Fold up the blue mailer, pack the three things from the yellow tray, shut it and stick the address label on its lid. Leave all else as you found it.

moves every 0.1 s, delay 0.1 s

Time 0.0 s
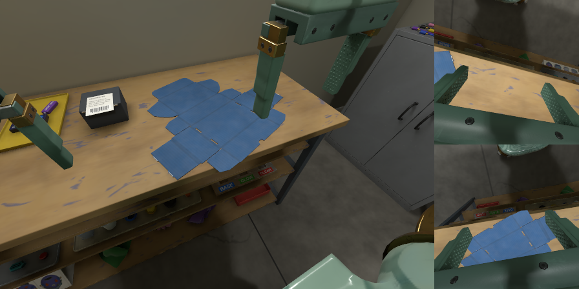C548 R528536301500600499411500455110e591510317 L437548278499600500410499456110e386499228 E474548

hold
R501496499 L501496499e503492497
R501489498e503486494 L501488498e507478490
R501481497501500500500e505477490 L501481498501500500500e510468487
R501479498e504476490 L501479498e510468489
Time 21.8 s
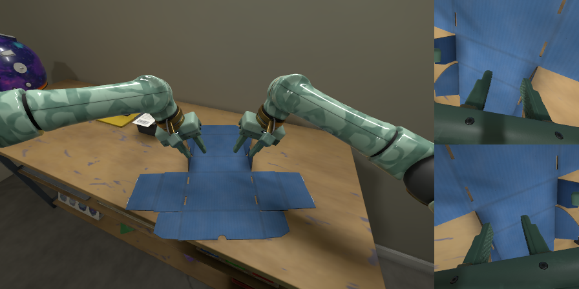C540 R521592347466593512406466499043e593556295 L482593347533593512406534499043e407534296 E500540

R528501438495499491500 L473501436495501509500
R528502438495499491507 L473503437495501509508
R526510443495499491500 L475510442495501509500
R522519452496499491503 L479519451496501509503
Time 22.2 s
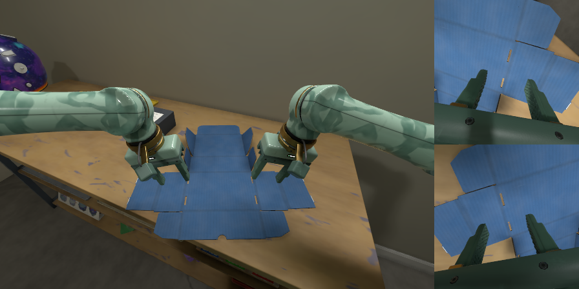C540 R533592321479598507402479499057e609550287 L471593320521598508402521499057e394527288 E500540

R514528471497499493500 L486528471497501507500
R507531489498499496500 L493531489498500504500
R502522497 L498521498
L500507499
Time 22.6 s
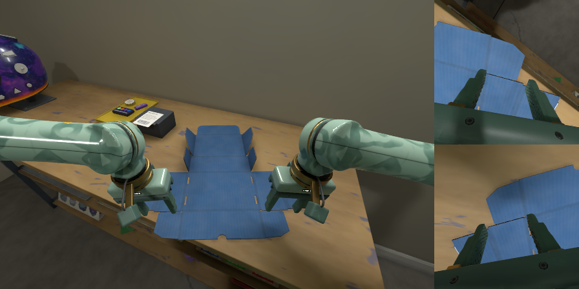C540 R540602308489599504401489499060e614553282 L464604307511599504401511499060e391530286 E500540

hold
hold
R500511502 L500512502
R501522503 L501524504
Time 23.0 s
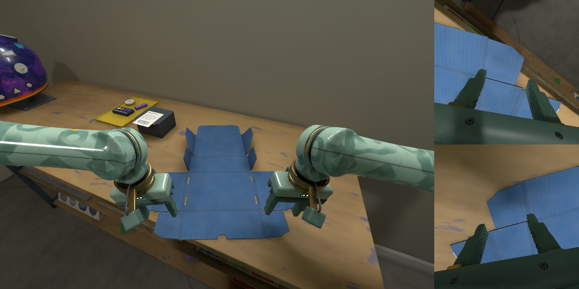C540 R540604307489599503401489499060e614554282 L464605307511599504401511499060e391531286 E500540

R500522502 L501524503
R498516501 L502516500
R494509499 L506508499
R492503500 L509507498
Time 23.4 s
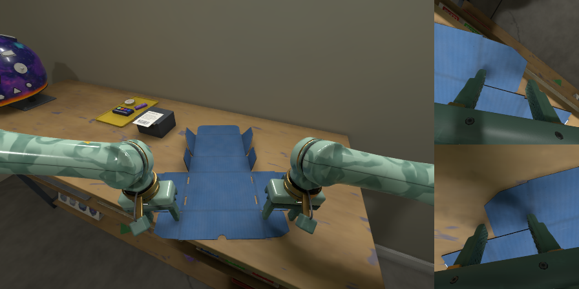C540 R540613308489599503401489499060e613559281 L465613309510599504401510499061e393536288 E500540

R492501500 L509505498
R494498500 L508502498
R497493500500500505500 L508497499499500493500
R498487500500500508500e509502492 L507490499500500490500
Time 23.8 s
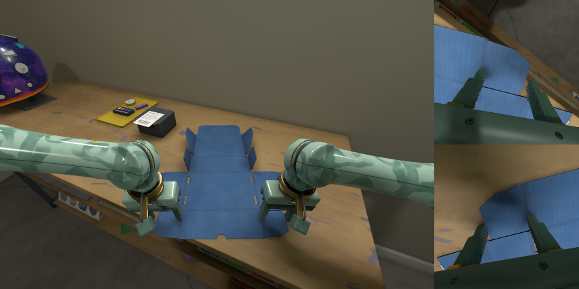C540 R538613308490599503400490499060e611559283 L466613308508600504400508499061e396535290 E500540

R497483499500500509500 L506484499500500489500
R495481499500500509500 L505481499500500490500
R493482500500500509500 L507482500500500490500
R491483499500500509500 L509483500501500490500
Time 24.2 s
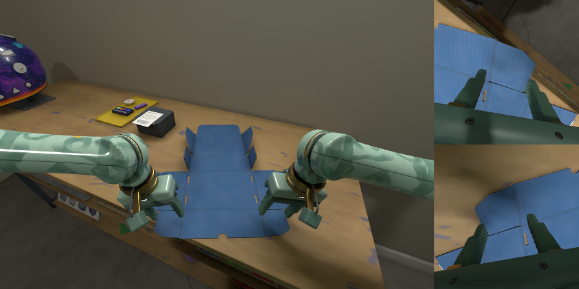C540 R536606308478598503402478499060e615558280 L469607308521598504402521498060e390535286 E500540

R489484499500500509500 L510484499500500491500
R487486499500500509488 L512485499500500491488
R484490499500500507500 L517489500500500493500
R480494499500500505478 L521495500500500495488
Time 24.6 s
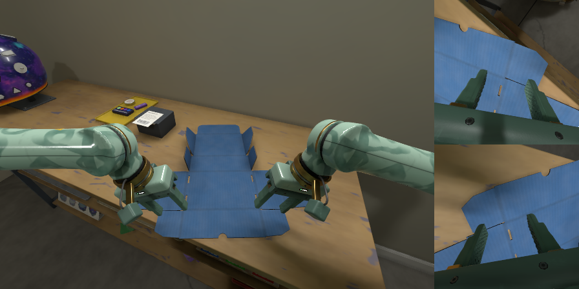C540 R531599308465594503406465499058e616558278 L473601308535594504406535499048e387536283 E500540

R477502500500500505500 L523503500500500495500
R476510499500500505494 L523510500500500495494
R478515499500500506500 L522514500500500494500
R481517499500500506500 L520516500501500494500
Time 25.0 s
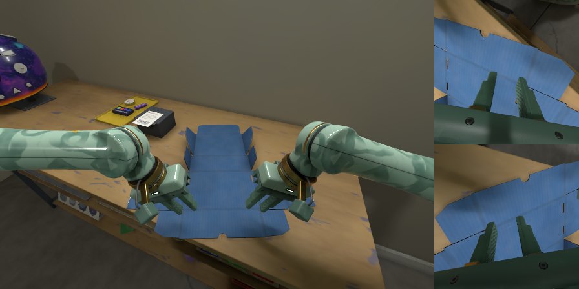C540 R522600308458591503409458499030e611561282 L483602308542591504409542499030e391538287 E500540

R485518499500500506500 L515518500501500494500
R490515499500500505500 L510515499500500495500e504512502
R495497499501500501500 L504497499500500499500
R500478500501500497500 L499478499500500503500
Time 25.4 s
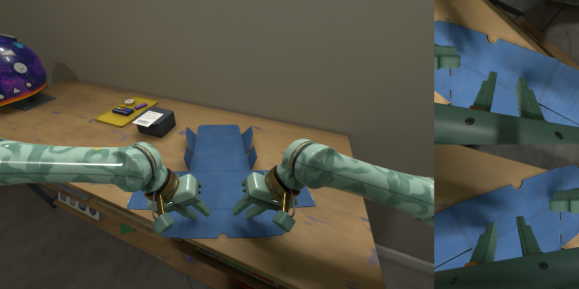C540 R515607308451587502413451499030e609569281 L490609308549587504413549499030e394545289 E500540

R505469499500500494500 L495469499500500506500
R511469501500500491505 L489470501500500509505
R527475510500500489500 L474476509500500511500
R543483520500500489513 L457482518500500511508
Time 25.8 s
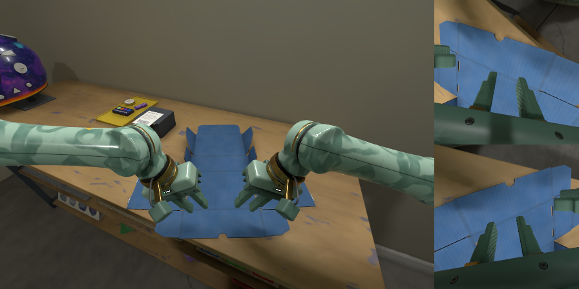C540 R517596308458591503409458499030e608559285 L487598309542591504409542499035e395535290 E500540

R552491526500500490500e516484489 L447490525500500510500
R556496529500500490518e516491487 L443497528500500510507
R558499531500500490500 L442500530500500510500
R557502530500500490507 L442501529500500510507
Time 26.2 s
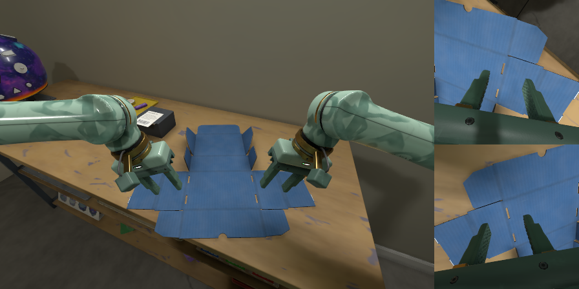C540 R538591319473596503404473499050e614551281 L466593318527596504404527499050e388530283 E500540

R552511526500500491500 L447510526500500509500
R545520522500500491503 L455520521500500509503
R528528513500500493500 L472529512500500507500
R511530505501500496500 L489530504500499504500
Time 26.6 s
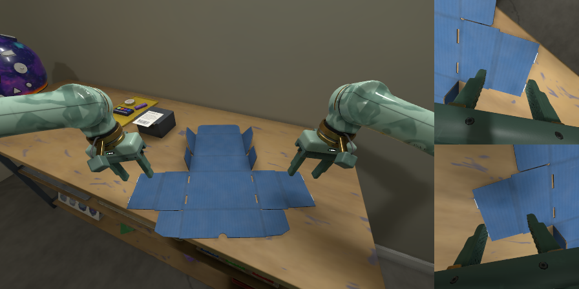C540 R560596330485599503401485499060e618551278 L444597329514599503401514499060e383532279 E500540

R502520500501500498500 L497520500
L499506500501500501500
hold
hold
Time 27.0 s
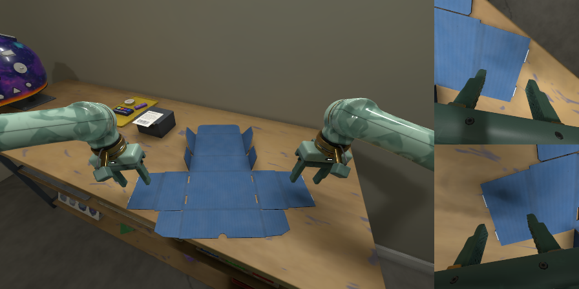C540 R563604331489599503401489499060e618554277 L441606330511599504401511498060e383536280 E500540

R492498491 L509498491
R482496482 L520496481
R473493473 L529493472
R466492466 L535492467499500500500
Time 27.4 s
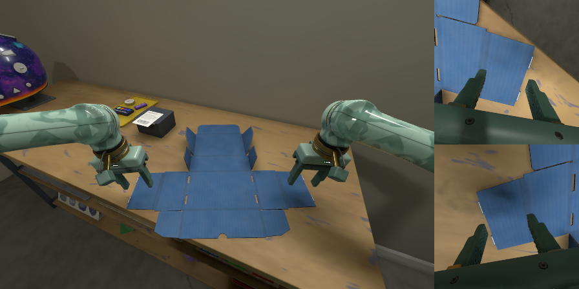C540 R559603328489599503401489499060e618554277 L445605327511599504401511498060e384535280 E500540

R463492463 L538493464
R465495464 L537495465
R475504474 L527504474e516494512
R485513485 L516512486
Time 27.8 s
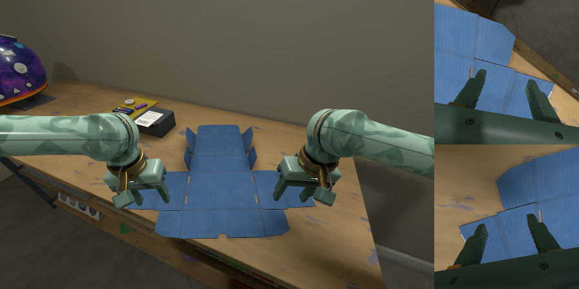C540 R544600313489599504401489499060e615552281 L461602312510599504401511498060e389531285 E500540

R493511494 L507511494
hold
L500499499500500500500
hold
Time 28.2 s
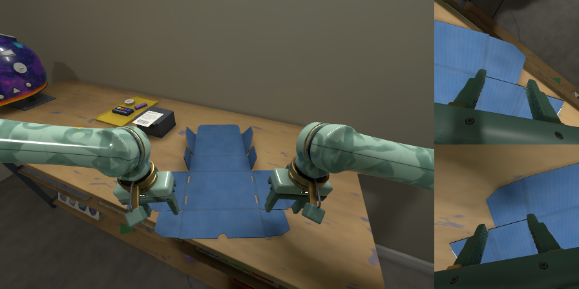C540 R540604309489599503401489499060e613554282 L465606308511599504401511498060e392531287 E500540

hold
hold
L499500500
hold
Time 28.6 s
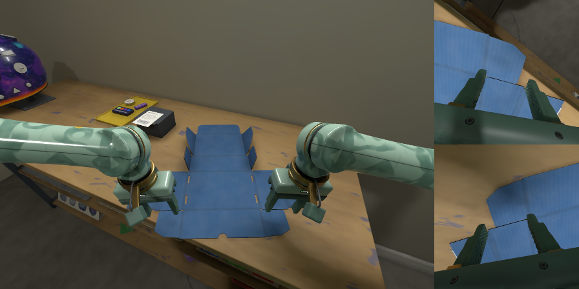C540 R541604309489599503401489499060e614554282 L465605309511599503401511498060e393531287 E500540

hold
L500500500
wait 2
R500511499 L501510499
R499522499 L502519499
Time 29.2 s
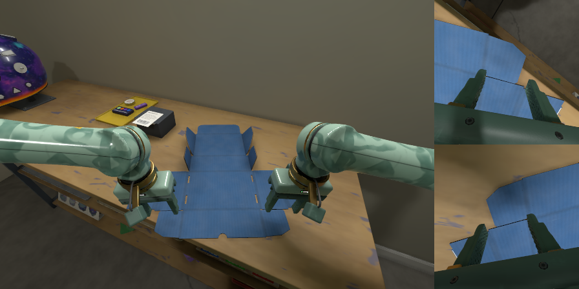C540 R541604309489599503401489499060e614554282 L465606309511599504401511498060e392531287 E500540

R499522499 L503520500
R498516500 L503516500
R494508499e494509502 L505508499
R492502499 L508505499
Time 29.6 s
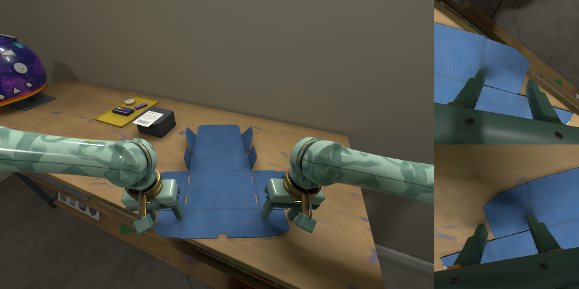C540 R540613309489599503401489499060e613559281 L466613309510599504400510498061e394536289 E500540

R492501500 L508503499
R496498500 L507501499
R498493500500500504500 L506495499500500494500
R497486500500500507500 L506488499500500491500
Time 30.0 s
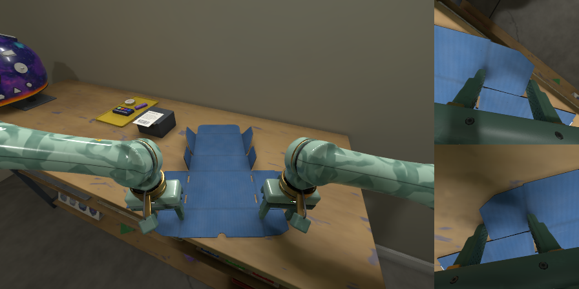C540 R538612309490599503401490499061e611560283 L467613309509600503400509499061e396535291 E500540

R494482499500500510500 L506483499501500489500
R492481498500499511500 L508481499501500489500
R490482498500500511500 L510481499500500489500
R487483499500500511500 L513482499500500489500
